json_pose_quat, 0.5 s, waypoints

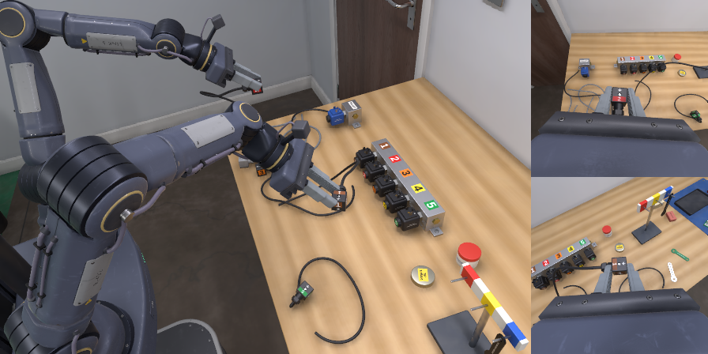R 590 -151 251, 57 -43 -70, -60 -80 0, 27. L 586 214 317, 73 -23 -64, -30 -95 0, 27. Camera 351 -639 835, 17 70 -69, 92 -37 -15
{"right": {"position": [0.590, -0.151, 0.251], "rotation": [0.123, 0.876, -0.290, 0.364], "gripper": 0.027}, "left": {"position": [0.586, 0.214, 0.317], "rotation": [0.065, 0.895, -0.139, 0.419], "gripper": 0.027}}

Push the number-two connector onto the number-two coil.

{"right": {"position": [0.568, -0.183, 0.368], "rotation": [0.095, 0.895, -0.224, 0.373], "gripper": 0.000}, "left": {"position": [0.586, 0.214, 0.318], "gripper": 0.000}}
